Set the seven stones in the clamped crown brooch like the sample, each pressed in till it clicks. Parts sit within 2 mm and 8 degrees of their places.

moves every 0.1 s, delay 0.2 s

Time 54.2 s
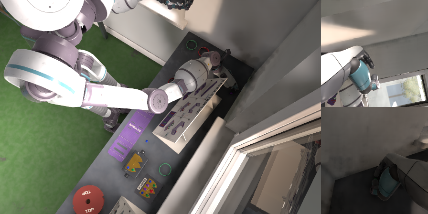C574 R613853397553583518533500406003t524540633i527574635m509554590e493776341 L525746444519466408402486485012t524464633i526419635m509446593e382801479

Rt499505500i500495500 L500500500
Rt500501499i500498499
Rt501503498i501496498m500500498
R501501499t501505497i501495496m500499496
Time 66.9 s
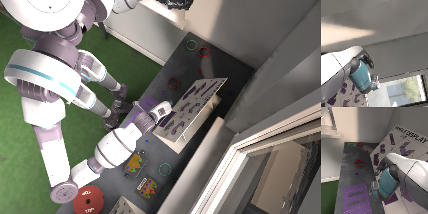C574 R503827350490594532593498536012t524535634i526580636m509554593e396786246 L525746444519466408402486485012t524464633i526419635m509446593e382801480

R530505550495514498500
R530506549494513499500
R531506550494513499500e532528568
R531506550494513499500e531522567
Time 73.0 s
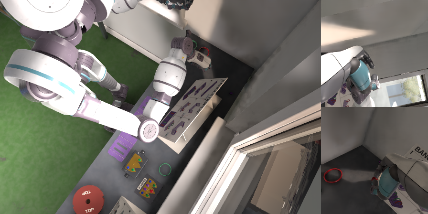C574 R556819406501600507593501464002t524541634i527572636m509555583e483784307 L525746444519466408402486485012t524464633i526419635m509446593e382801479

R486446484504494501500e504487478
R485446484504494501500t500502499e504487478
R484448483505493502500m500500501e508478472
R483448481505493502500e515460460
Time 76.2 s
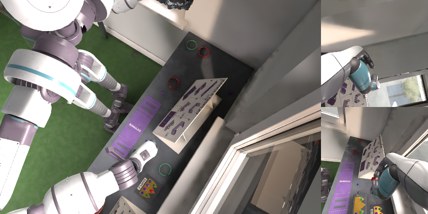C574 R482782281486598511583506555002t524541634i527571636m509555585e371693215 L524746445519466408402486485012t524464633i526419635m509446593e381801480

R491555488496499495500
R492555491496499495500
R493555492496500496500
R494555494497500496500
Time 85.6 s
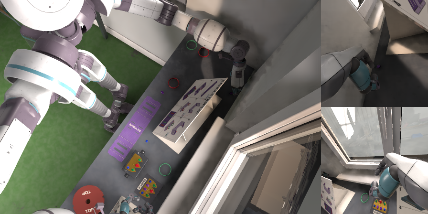C574 R485778231537571560585500448012t524535633i526581635m509554593e396641227 L609845384516599501495500600012t524465633i526419635m509446593e507785468

L496507483
L493510478500501501500
L493511480
L497514486
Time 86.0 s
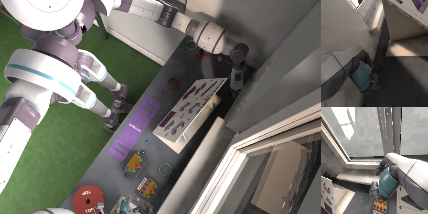C574 R485778231537571560585500448012t524535633i526581635m509554593e396641227 L607847379515599501496500600012t524465633i526419635m509446593e507786464

L501516494
L504514498
L504512500
L503506500
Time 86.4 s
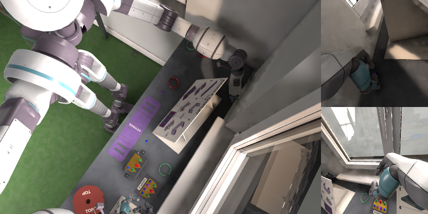C574 R485778231537571560585500448012t524535633i526581635m509554593e396641227 L607854375515599501496500600012t524465633i526419635m509446593e508788460

L501503500i499500501
Li499499502
hold
hold
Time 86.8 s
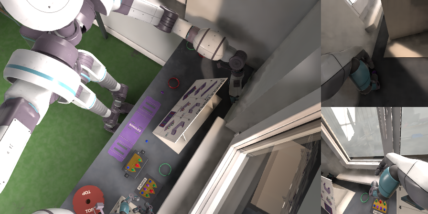C574 R484778231537571560585500448012t524535633i526581635m509554593e396641227 L607855375515599500496500600011t524465633i526421634m509446593e508788459

L502500502t500499500i500500502
L502498503t500495500i500503501
L502498502i500504501
L501499501i501505500
Lt500498500i501505500
Lt500498500i501505500
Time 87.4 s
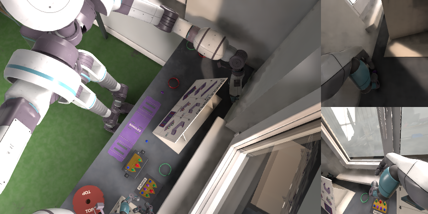C574 R485778231537571560585500448012t524535633i526581635m509554593e396641227 L608854375515599501496500600006t524460633i526423635m509446593e508787459

Lt500498500i500505500
Lt500497500i500505500
Lt500496500i501505500
Lt500500499i500501499
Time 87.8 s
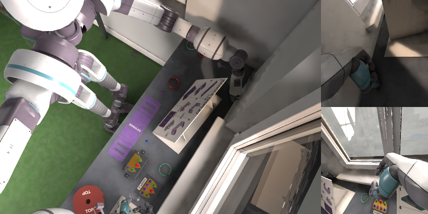C574 R485778231537571560585500448012t524535633i526581635m509554593e396641227 L608854375515599501496500600001t524459633i527429635m509446593e508787459

Lt500498498i500502498m500500498
Lm500501496
Lt501496499i501503499
Lm500500496
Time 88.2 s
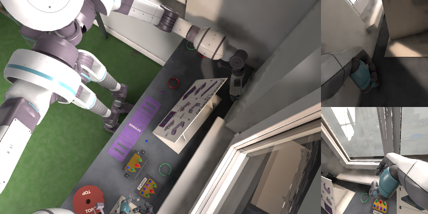C574 R485778231537571560585500448012t524535633i526581635m509554593e396641227 L608854375515599501496500600000t524458632i527431635m509445592e508787459

Lm500500496
Li500504498m500500496
L500499500m500500497
L497492500m500500497
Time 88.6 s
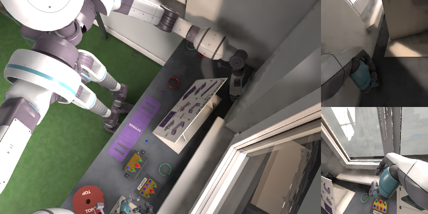C574 R485778231537571560585500448012t524535633i526581635m509554593e396641227 L608854375515599501496500600000t524457633i528431635m509446587e508787459

L495483501500501500500m500499497
L495472502501501500500t500497499i500502499m500499497
L497464502501501501500
L498457501t500498499
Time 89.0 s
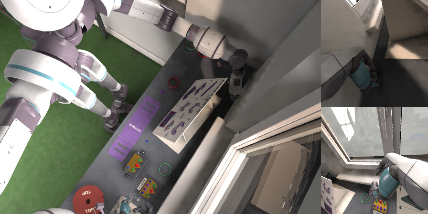C574 R485778231537571560585500448012t524535633i526581635m509554593e396641227 L607850376515599501496500600000t525457633i527431635m509446583e508787461

L498453500501501502500m500500501
L496450498501502502500
L494447496501502502500i500501499m500500502
L491445494501501502500
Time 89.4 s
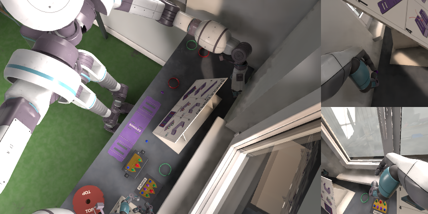C574 R485778231537571560585500448012t524535633i526581635m509554593e396641227 L606830376514599502498498600000t524457633i527431635m509445582e511781467

L488444491501502503500
L485447487501502503500
L483449484502502503500t500498499i500502500m500500501
L480454481502502502500
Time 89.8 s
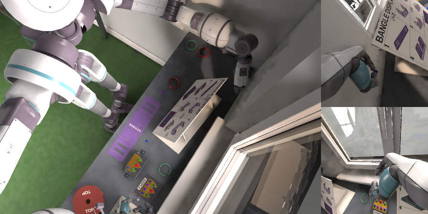C574 R485778231537571560585500448012t524535633i526581635m509554593e396641227 L602810374513599503500497600000t524457633i527431635m509445584e515777468

L477458478501502502500
L473464473501503503500
L469467469501503503500
L465472464501503502500
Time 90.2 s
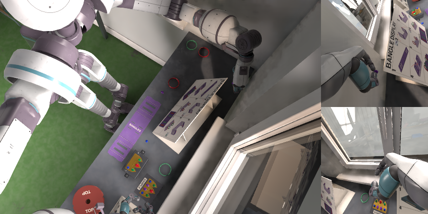C574 R485778231537571560585500448012t524535633i526581635m509554593e396641227 L592789366510599505503494600000t524457633i527431636m509445584e521771464

L463479462501503502500
L461484460501503502500
L460489459501503501500
L459493459501504501500
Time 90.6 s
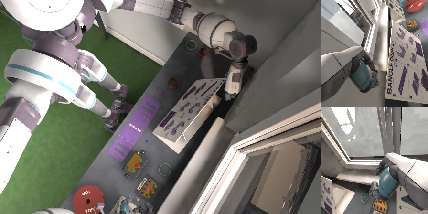C574 R485778231537571560585500448012t524535633i526581635m509554593e396641227 L577778351508599507508493599000t524457633i527431636m509445584e524771455

L459496459500504501500
L459498458500503501500
L459500458500503501500
L459501459500503500500
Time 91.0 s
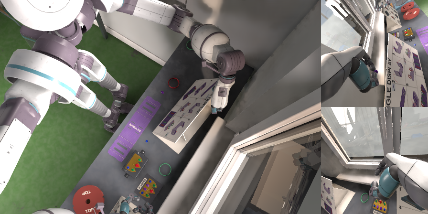C574 R485778231537571560585500448012t524535633i526581635m509554593e396641227 L560775333508599507513492599000t524457633i527431636m509445584e525773443

L459502459500504500500
L459503459499504500500
L459503459499504500500
L458505460499504500500e502496475
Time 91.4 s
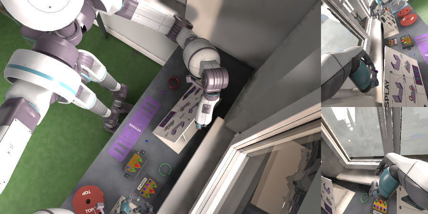C574 R485778231537571560585500448012t524535633i526581635m509554593e396641227 L545775318508599508517491598000t524457633i527431636m509445584e524774433

L458507461499504500500e502494477
L459511462498504500500e495501474
L458514463498505500500
L458519465498505499500
